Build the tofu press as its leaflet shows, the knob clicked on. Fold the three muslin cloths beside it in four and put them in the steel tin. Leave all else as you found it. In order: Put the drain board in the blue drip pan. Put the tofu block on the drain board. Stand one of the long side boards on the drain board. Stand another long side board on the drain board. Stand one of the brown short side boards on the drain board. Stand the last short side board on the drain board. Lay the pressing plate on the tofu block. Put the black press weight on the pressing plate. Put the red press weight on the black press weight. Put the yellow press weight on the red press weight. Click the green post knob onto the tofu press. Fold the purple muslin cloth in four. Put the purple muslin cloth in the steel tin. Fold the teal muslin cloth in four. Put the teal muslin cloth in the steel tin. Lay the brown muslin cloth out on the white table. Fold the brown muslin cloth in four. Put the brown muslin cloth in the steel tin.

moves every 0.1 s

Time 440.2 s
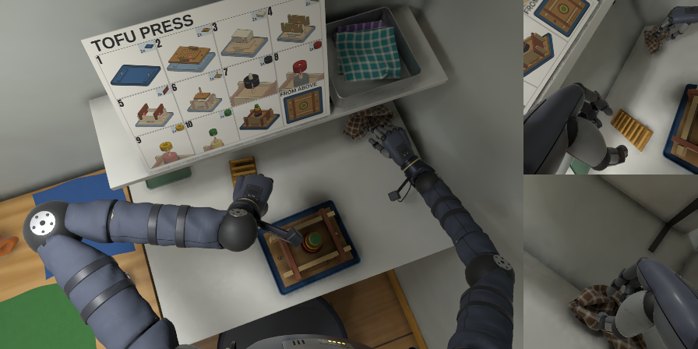C573 R584779366453563562462423551015t515525624i516567625m506544574r490541565l478539559e625723261 L502722299500600500474500403032t515486624i515421625m506456574r490460566l479461560e414671274

R500503505502498502500t500506499i500494499m500500498r500500498l501500499
Rt500502500i500499500m500500501r500500501l501500500
Rt500506499i500496499m500500499r500500499l500500499
Rt500498501i500503501m500500502r500500501l500500501
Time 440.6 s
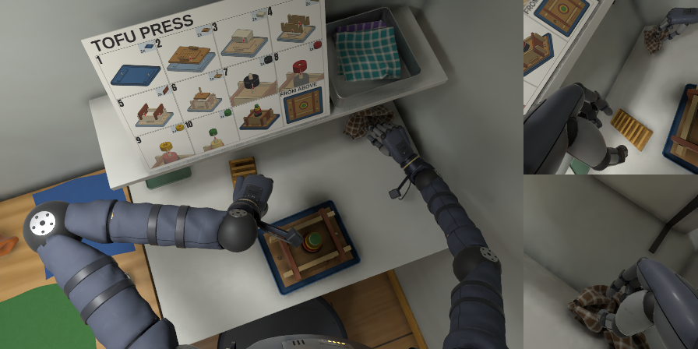C573 R584780367451561562462421549010t515529624i516565625m506543574r490540565l479539559e621724264 L502722299500600500474500403032t515486624i515421625m506456574r490460566l479461560e414671274

Rm500500501
Rm500500501r500500501
R498500502500500499500t500498500i499502500
R496501504498500498500
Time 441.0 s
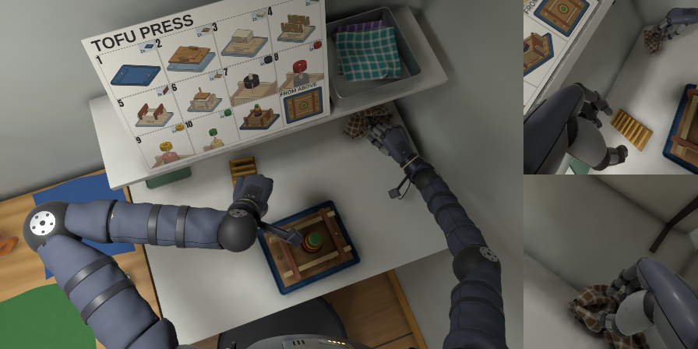C573 R583780368452562562462422549013t515527624i515567625m506543574r490540566l479539560e621724264 L502722299500600500474500403032t515486624i515421625m506456574r490460566l479461560e414671274

R494501506497500497500t500498500
R493501508496500497500i500501500
R493502508496500497500i500501500
R494502507496500497500t500499500
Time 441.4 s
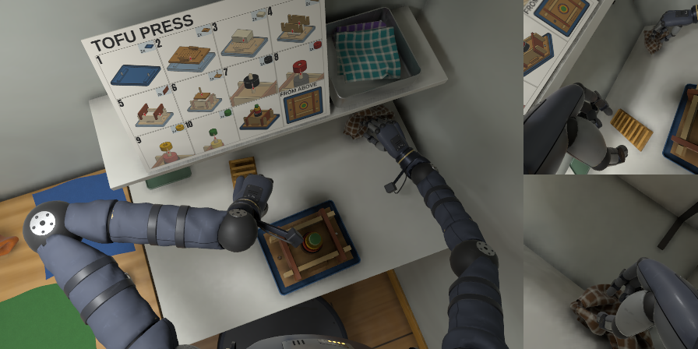C573 R581781370454567558459426553015t515525624i515568625m506543574r490540566l479539560e619722267 L502722299500600500474500403032t515486624i515421625m506456574r490460566l479461560e414671274

R494501507497500497500i500501500
R492501507498500498500
R492502506498500499500
R492501505
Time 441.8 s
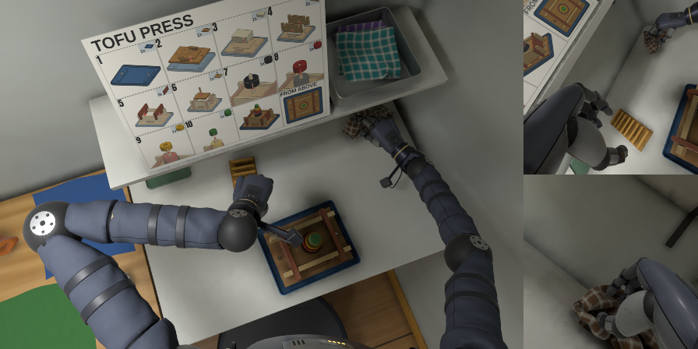C573 R578782373456571556456429556016t515525624i515569625m506543574r490540566l479539560e615721270 L502722299500600500474500403032t515486624i515421625m506456574r490460566l479461560e414671274

R492501505
R491500504
R492499504
R492498503
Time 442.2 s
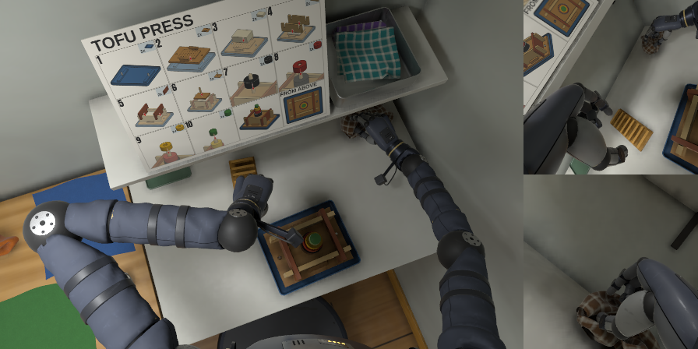C573 R574782375456571555456429556016t515525624i515569625m506543574r490540566l479539560e612721272 L502722299500600500474500403032t515486624i515421625m506456574r490460566l479461560e414671274

R494499502
hold
hold
hold
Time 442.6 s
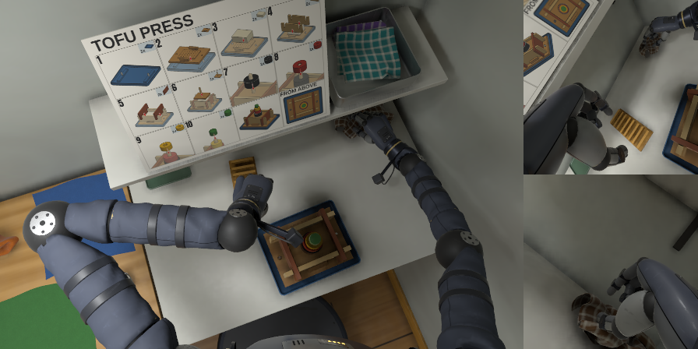C573 R573782376456571556456429556016t515525624i515569625m506543574r490540566l479539560e611721272 L502722299500600500474500403032t515486624i515421625m506456574r490460566l479461560e414671274

hold
R500495497t500499500i500501500
R500490494
R500489493500501498500
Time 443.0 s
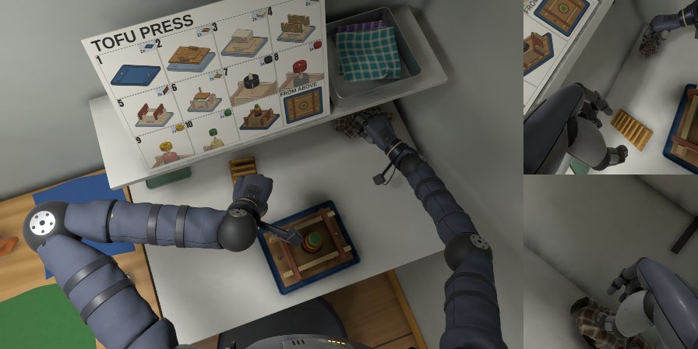C573 R573779374457571556456430556017t515524624i515570625m506543574r490540566l479539560e615721270 L502722299500600500474500403032t515486624i515421625m506456574r490460566l479461560e414671274

R497490493499501495500t500499500
R494493495498501491500
R492496497497502488500t500499500i499501500
R490498498497503486500
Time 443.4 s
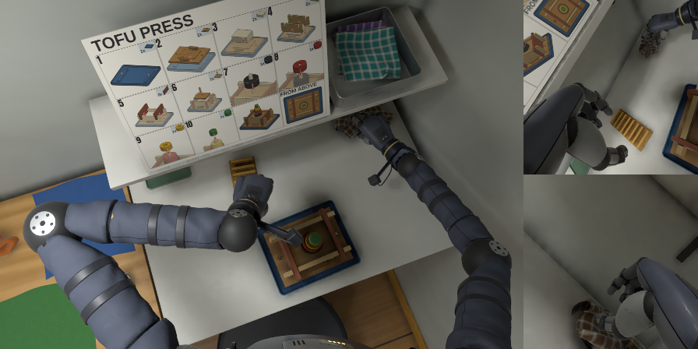C573 R571777372469578554448438559018t515523624i515570625m506543574r490540566l479539560e623719267 L502722299500600500474500403032t515486624i515421625m506456574r490460566l479461560e414671274

R490499498497503485500i500501500
R490499498497502485500
R490499498497502486500t500499500
R490500498497503486500
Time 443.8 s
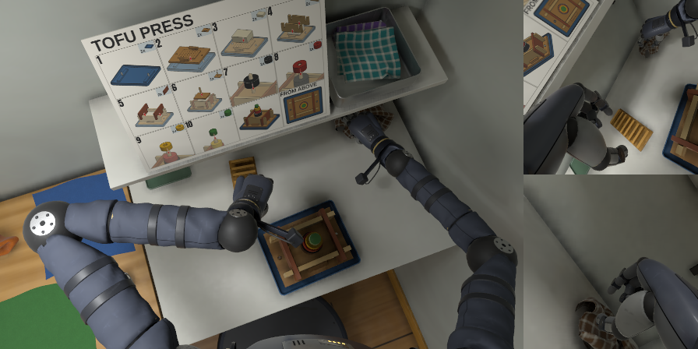C573 R567777371489585552439453564019t515523624i515571625m506543574r490540566l479539560e625716269 L502722299500600500474500403032t515486624i515421625m506456574r490460566l479461560e414671274

R490501498497503485500
R490502499498501485500
R491504500499501485500
R492506501499501485500
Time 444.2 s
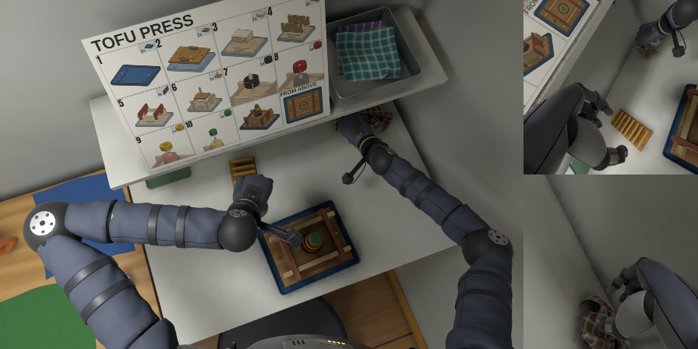C573 R564778371510586549432470567020t515522624i515571625m506543574r490540566l479539560e622713272 L502722299500600500474500403032t515486624i515421625m506456574r490460566l479461560e414671274

R492507501499500485500
R493507502500500485500
R492508502500500484500
R492507502500500484500
